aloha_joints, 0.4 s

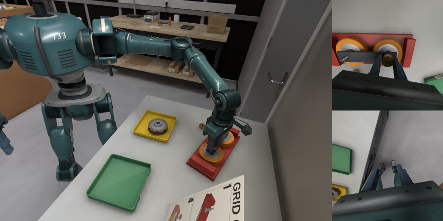R joints 115 26 -112 98 -69 78 -114, 453 -88 207, 0 -1 -100, 0 -100 1, 51. L joints 94 67 -109 61 -81 77 18, 473 566 89, -1 0 -100, 42 -91 -1, 30. Torso joints 433. Base. Camera 837 263 583, -76 22 -61, 25 97 4
[1.637, 1.177, -1.904, 1.070, -1.420, 1.352, 0.308, 0.28, 2.010, 0.447, -1.955, 1.709, -1.203, 1.353, -1.998, 0.46, 0.433, 0.000, 0.000, 0.000]

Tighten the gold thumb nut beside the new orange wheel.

[1.631, 1.169, -1.904, 1.057, -1.416, 1.351, -0.574, 0.00, 2.007, 0.446, -1.957, 1.707, -1.204, 1.352, -1.999, 0.46, 0.434, 0.000, 0.000, 0.000]
